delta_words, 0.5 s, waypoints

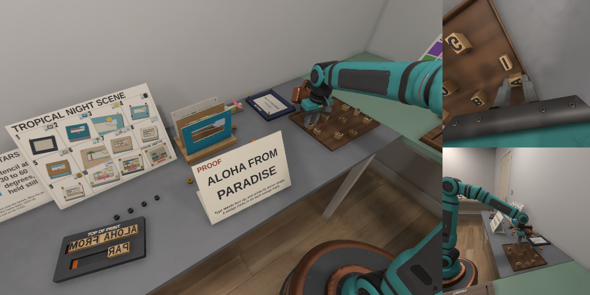R 346 605 688, 0 100 0, -96 0 -27, 24. Base. Camera 632, -4 73 68, 100 6 0

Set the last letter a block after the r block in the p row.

R left 25 up 26 near 15 ccw 4 tipleft 1 close 24 B500500500
